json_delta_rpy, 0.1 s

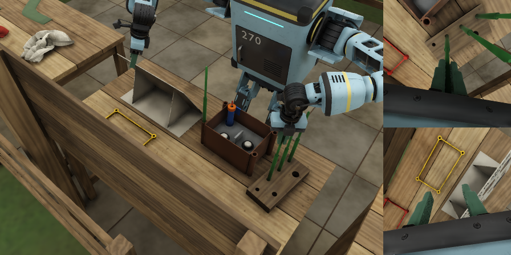R 496 -350 394, 21 -23 -95, -71 -70 1, 53. L 403 293 304, 0 1 -100, -59 81 1, 8. Base. Camera 1146 498 1195, -50 -42 -76, -64 77 0

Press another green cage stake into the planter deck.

{"left": {"position": {"x": -0.5, "y": -0.9, "z": 22.1}, "grip": 0.00}}
